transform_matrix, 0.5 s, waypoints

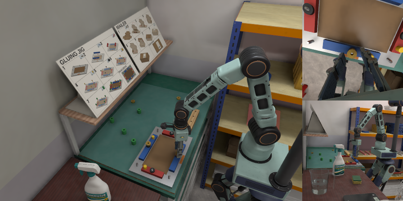R 386 100 90, 1 0 -100, 48 -88 0, 46. Base. Camera 186 829 1010, 34 -71 -62, -91 -41 -3
matrix: 0.876 0.482 0.009 0.386 0.482 -0.876 0.004 0.100 0.009 0.001 -1.000 0.090; gripper: 0.046
base: 0.000 0.000 0.000

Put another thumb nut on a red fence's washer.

matrix: 0.464 0.886 0.007 0.431 0.886 -0.464 0.002 -0.035 0.005 0.005 -1.000 0.099
